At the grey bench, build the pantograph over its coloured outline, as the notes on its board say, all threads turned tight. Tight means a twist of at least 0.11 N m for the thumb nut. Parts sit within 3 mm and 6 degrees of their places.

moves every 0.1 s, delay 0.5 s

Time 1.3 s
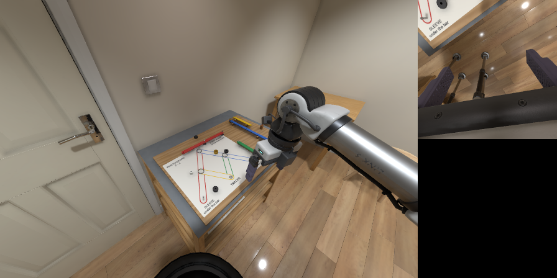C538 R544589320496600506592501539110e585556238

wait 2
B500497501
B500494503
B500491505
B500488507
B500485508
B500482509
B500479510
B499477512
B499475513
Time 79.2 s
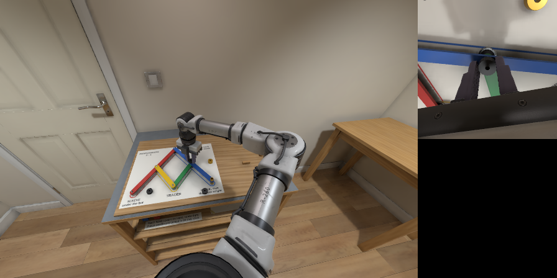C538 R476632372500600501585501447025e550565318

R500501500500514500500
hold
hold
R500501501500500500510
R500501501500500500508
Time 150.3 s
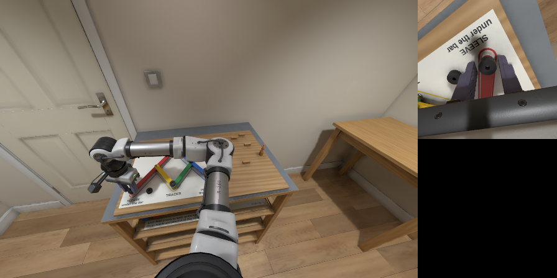C538 R418633330499600501400499505033e509584335

hold
hold
R500500500500504500500
R500501500500524500500e500502500
R500501500500547500500
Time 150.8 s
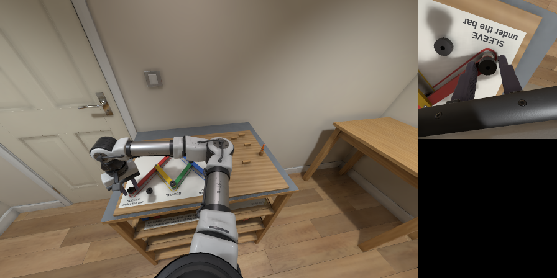C538 R418633330499600500424500435031e509583335

R500501500500558500500e500503499
R500501500500560500500
R500501500500560500500
R500501500500560500500
R500501500500560500500
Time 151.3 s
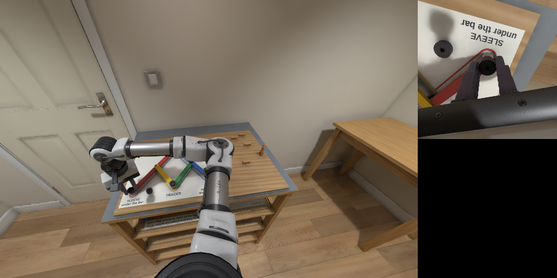C538 R418633330499600500416500446025e509583335

R501501500500561500500e500503500
R501501500500561499500
R501501500500560499500
R501501500500560500500e501502500
R501501500500560500500
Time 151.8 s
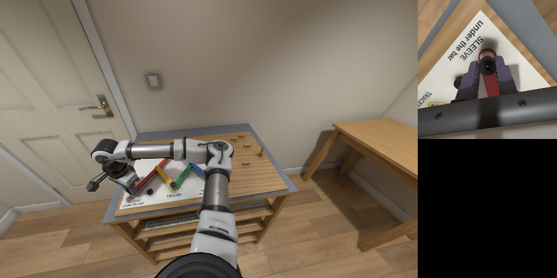C538 R418635330499600500412499548025e509586335

R501501500500560499500
R501501500500560499500e500501500
R501501500500560500500
R501501500500560500500
R501501500500561499500e499502500
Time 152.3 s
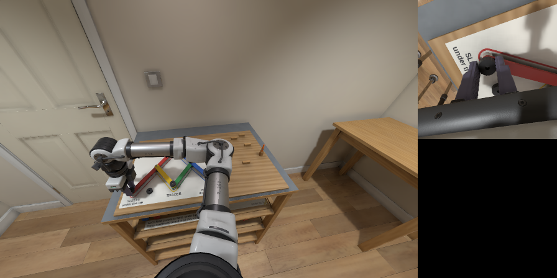C538 R418633330499600501503499600025e509585335

R500501500500561499500
R500501500500560500500
R500501500500560500500
R500501500500560500500e500503500
R500501500500556500500
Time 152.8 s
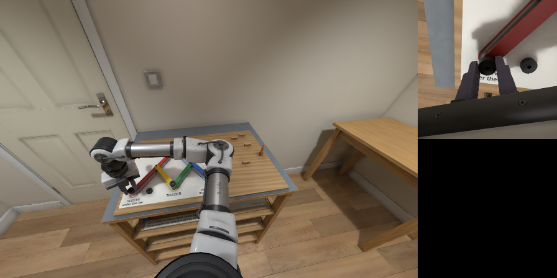C538 R418633330499600501590501543025e509585335

R500501500500536500500
R500501500500514500500
hold
hold
R500501500500499500510
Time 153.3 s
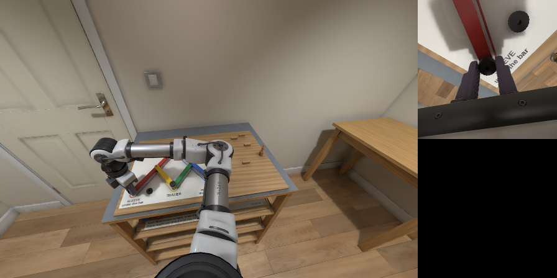C538 R418633330499600501580501439025e509586335

R500501500500499500508
hold
hold
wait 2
R500500500500496500500
R500500500500476500500
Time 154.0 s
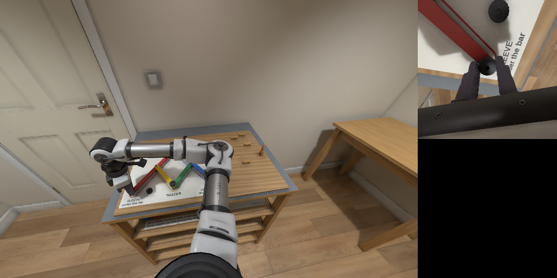C538 R418633330499600501556501417025e509587335

R500499500499454500500
R500499500500442500500e500499500
R500500500500440500500
R500500500500440500500
R500500500500440500500
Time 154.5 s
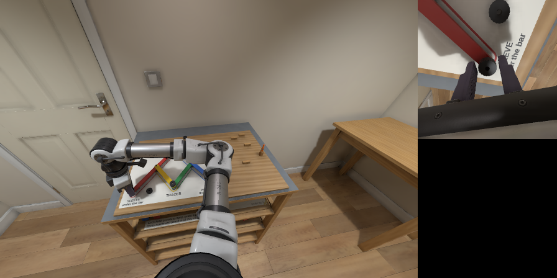C538 R418634330499600501558501419033e509587335

R500500500500440500500e500500500
R500500500500440500500
R500500500500440500500
R500500500500440500500
R500500500500439500500e501501500
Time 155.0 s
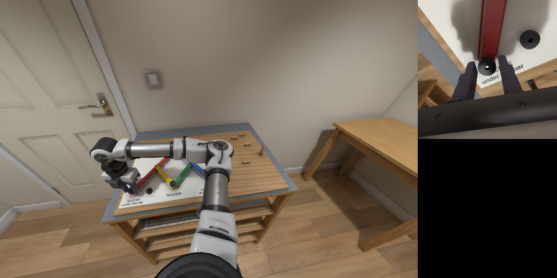C538 R418633330499600500600501502033e509586335

R500500500500439500500
R500500500499440500500
R500500500499440500500
R500500500500440500500
R500500500500440500500e501501500
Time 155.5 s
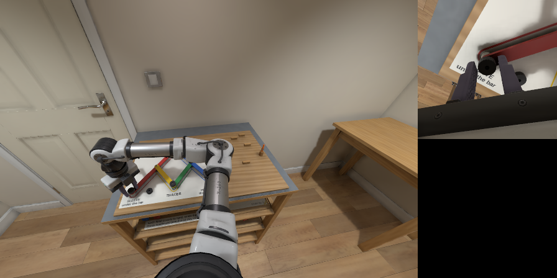C538 R418634330500600501544500590033e509585335

R500500500500440500500
R500500500500440500500
R500500500500440500500
R500500500499440500500e501501500
R500500500499440500500
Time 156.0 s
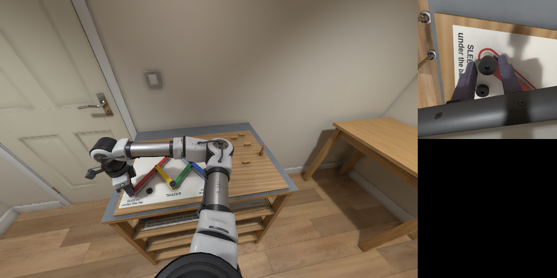C538 R418633330500600501440499580033e509584335

R500500500500444500483
R500500500500464500500
R500500500500486500500
hold
hold
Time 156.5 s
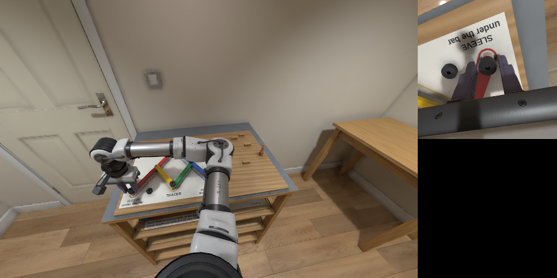C538 R418633330499600501401499483033e509584335

hold
R500500500500504500500
R500501500500523500500e500503500
R500501500500544500500
R500501500500555500500
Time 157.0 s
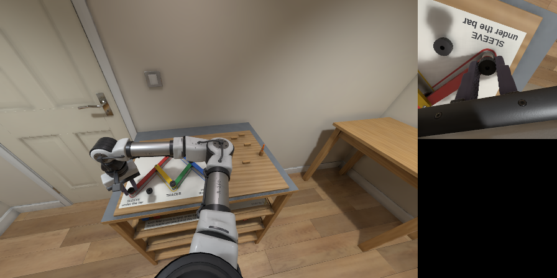C538 R418633330499600500424500435025e509584335

R500501500500558500500e500502499
R500501500500558500500
R500501500500557500500
R500501500500557500500
R500501500500557500500
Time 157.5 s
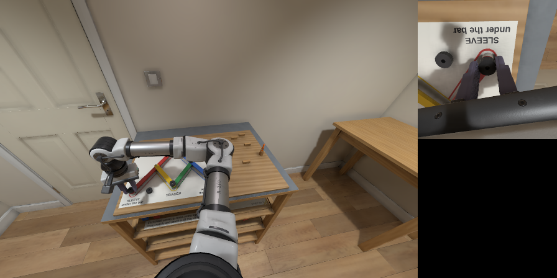C538 R418633330499600500404499472025e509584335

R500501500500557500500e499504500
R500501500500558500500
R500501500500558500500
R500501500500557500500
R501501500500557500500
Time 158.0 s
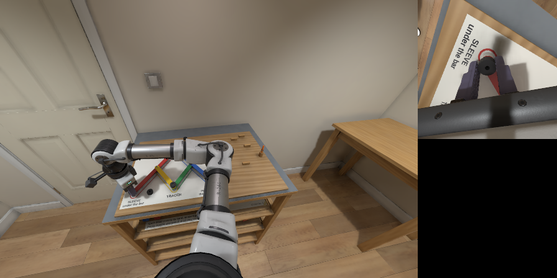C538 R418635330499600500428499569025e509587335

R501501500500557499500
R500501500500558499500e499505500
R500501500500558500500
R500501500500557500500
R500501500500557500500
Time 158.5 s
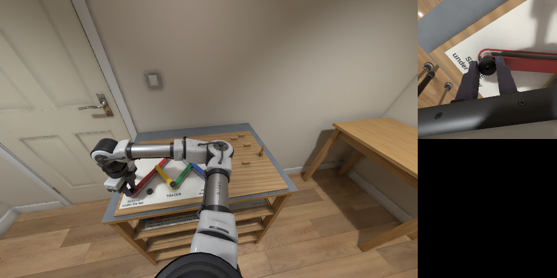C538 R418634330499600501523500597025e509586335

R500501500500557500500
R500501500500556500500
R500501500500547500500
R500501500500537500500
R500501500500531500500
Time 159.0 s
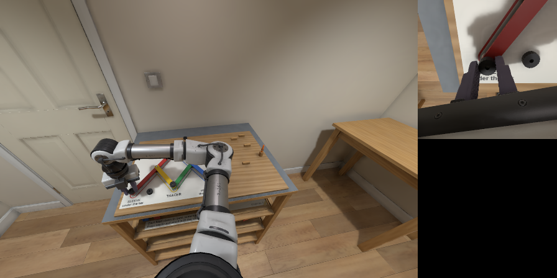C538 R418635330499600501596501529025e509588335

R500501500500529500500
R500501500500529500500e499504500
R500501500500528500500
R500501500500518500500
R500501500500507500500
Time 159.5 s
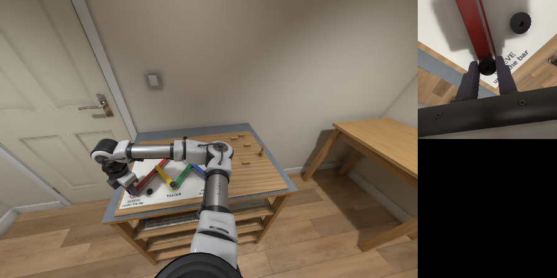C538 R418635330499600501585501447025e509588335

hold
hold
R500501500500501500510
hold
hold
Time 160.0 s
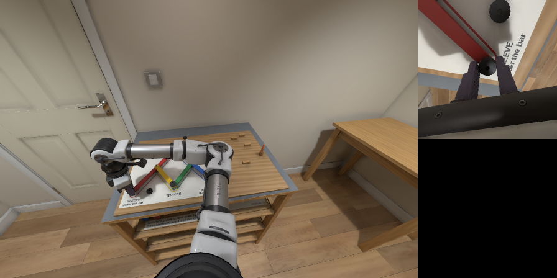C538 R418634330499600501557501418025e509588335

hold
hold
R500500500
hold
hold
R500494500
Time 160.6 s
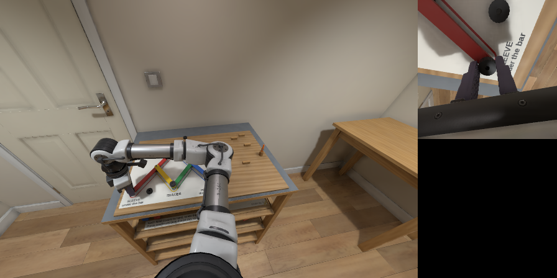C538 R418634330499600501557501418025e509588335

R501488500500498500509
R503485501500489500500
R506485501500478500500e507482500
R510488502499467500500e510479499
R512492502500461500500
R512495502500458500500
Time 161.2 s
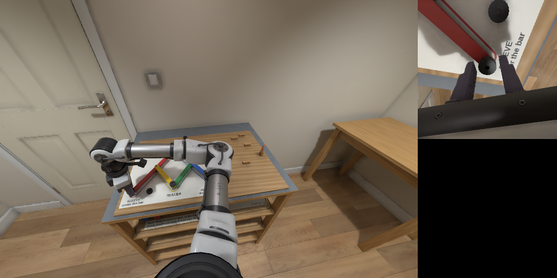C538 R418633330499600501556501417035e509587335

R512498502500457500500
R512497502500456500500
R513497502500456500500e511505498
R513497502500456500500
R512498502500457500500
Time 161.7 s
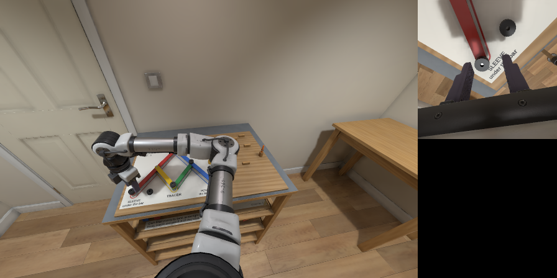C538 R423628330499600501590501456044e513581334

R512498502500457500500
R512499502500457500500e512486496
R511501502500461500500e512486496
R509502502500467500500
R506504501500477500500
